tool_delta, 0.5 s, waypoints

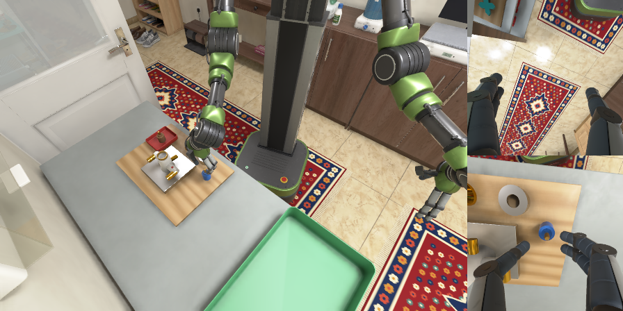R -159 729 497, 0 100 0, 84 0 -54, 48, tips 0 -33 145, 12 31 146, -12 32 147. L 567 688 329, 0 100 0, 41 0 91, 126, tips 0 75 145, 12 -74 147, -12 -74 147. Base. Camera 828, -4 80 60, 100 5 0

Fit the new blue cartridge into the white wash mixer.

R499500545501500497501t500500500i500500500m500500500 L500500500 B500500500
